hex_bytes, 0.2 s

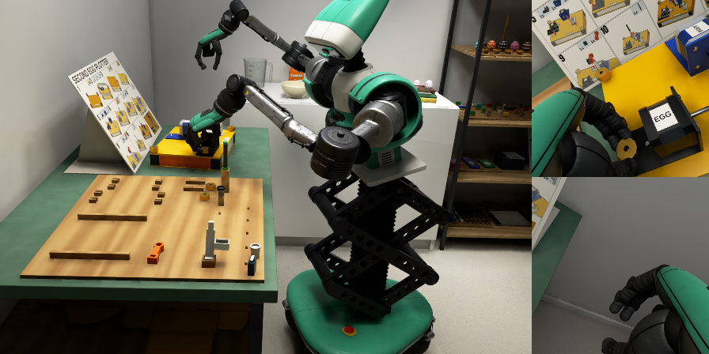R -193 325 1829, 0 100 0, -98 0 18, 26, tips 15 26 124, 24 68 125, 7 67 125, -10 40 66, -22 39 59. L -156 466 1330, 0 99 17, 100 0 -3, 14, tips 14 -30 124, 23 -61 124, 6 -57 124, -10 -43 56, -22 -41 51. Base. Camera 1378, 1 38 92, 100 -3 0

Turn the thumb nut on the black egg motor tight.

800800800800800800B998008008008008008008008008008008008008008008008147F88077B47FB9AAFFF800800800800800800800800800800800800800800800800800800
